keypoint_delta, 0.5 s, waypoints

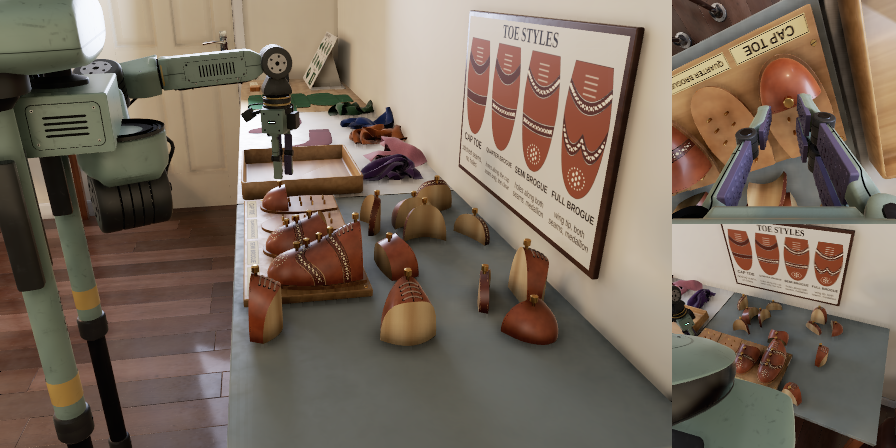R -136 397 1280, 0 100 0, 25 0 97, 26. Base. Camera 1312, -1 39 92, 100 1 0

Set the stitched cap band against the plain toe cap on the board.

R580480410477500514523500486 B500500500
